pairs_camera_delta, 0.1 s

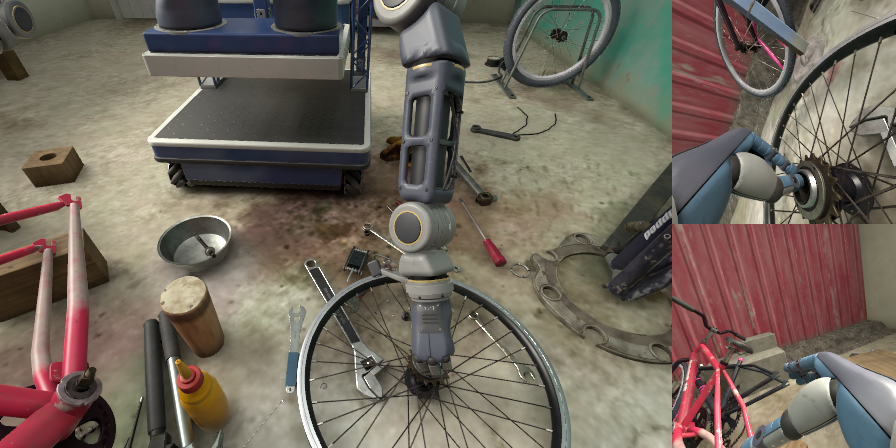R -643 -243 550, 56 78 -26, -74 33 -58, 81, tips 13 -10 103, 18 89 104, 3 90 105, -11 90 102. L 144 217 499, 28 79 54, 20 -60 78, 0, tips 13 -31 105, 14 -43 105, 5 -38 52, -8 -36 47. Camera 598, -1 -74 -67

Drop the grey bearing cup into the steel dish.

L: position x=+0 y=-3 z=-2 rotation rx=-0.1 ry=+0.0 rz=+0.0 thumb thumb_x=+0 thumb_y=-9 thumb_z=-3 index index_x=+1 index_y=+6 index_z=-3 middle middle_x=+0 middle_y=+0 middle_z=+0 ring ring_x=+0 ring_y=-1 ring_z=+0
